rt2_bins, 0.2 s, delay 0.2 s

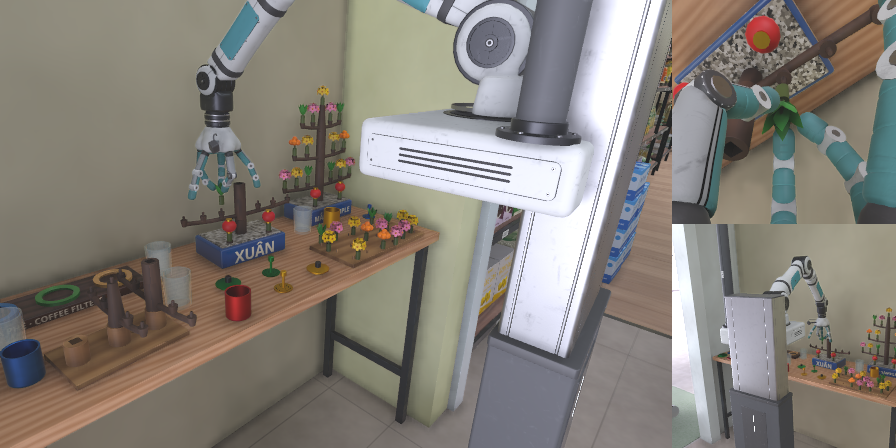R 688 48 192, 0 0 -100, 99 -13 0, 21, tips 0 -19 144, 91 -30 144, 11 15 145, -11 15 144, -89 -29 145. Base. Camera -183 727 500, 56 -75 -34, -79 -61 5

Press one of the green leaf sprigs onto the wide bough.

0 128 128 125 128 128 128 245 128 128 128 128 128 128 128 128 128 128 128 128 128 128 128 128 128 128
